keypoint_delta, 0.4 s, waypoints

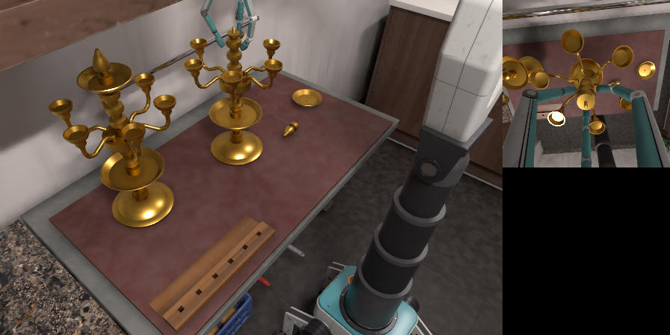R -39 429 869, 1 100 0, 97 0 26, 47, tips 0 -30 199, 26 15 200, -26 15 200. Base. Camera 791, 0 70 71, 100 -1 0

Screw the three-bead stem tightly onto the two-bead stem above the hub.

R500501500507499501494499498t500505501i495497500m505497500 B500500500
